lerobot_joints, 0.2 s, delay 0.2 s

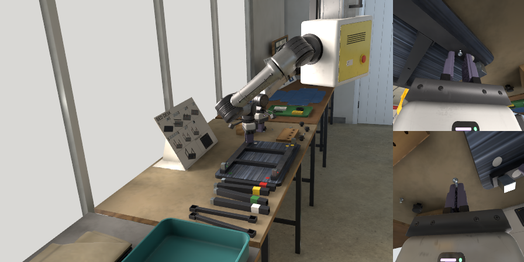R joints 69 8 -115 84 72 -58 -103, 433 28 65, -2 6 -100, -12 99 6, 2. L joints 41 39 -81 104 48 -77 -58, 396 163 54, 0 -1 -100, 82 -57 1, 20. Torso joints 469. Base. Camera -881 1548 754, 74 -59 -32, -64 -76 -8
{"right_j1.pos": 69.2, "right_j2.pos": 8.4, "right_j3.pos": -114.7, "right_j4.pos": 84.0, "right_j5.pos": 71.7, "right_j6.pos": -58.4, "right_j7.pos": -102.6, "right_grip.pos": 2, "left_j1.pos": 41.4, "left_j2.pos": 38.6, "left_j3.pos": -81.1, "left_j4.pos": 103.6, "left_j5.pos": 48.1, "left_j6.pos": -77.0, "left_j7.pos": -57.9, "left_grip.pos": 21, "t1.pos": 468.8, "forward.pos": 0.0, "left.pos": 0.0, "turn_left.pos": 0.0}

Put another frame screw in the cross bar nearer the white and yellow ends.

{"right_j1.pos": 63.8, "right_j2.pos": 20.5, "right_j3.pos": -107.0, "right_j4.pos": 94.1, "right_j5.pos": 73.7, "right_j6.pos": -51.7, "right_j7.pos": -75.9, "right_grip.pos": 0, "left_j1.pos": 34.9, "left_j2.pos": 40.3, "left_j3.pos": -72.2, "left_j4.pos": 114.5, "left_j5.pos": 46.6, "left_j6.pos": -69.9, "left_j7.pos": -36.5, "left_grip.pos": 21, "t1.pos": 469.2, "forward.pos": 0.0, "left.pos": -0.1, "turn_left.pos": 0.0}
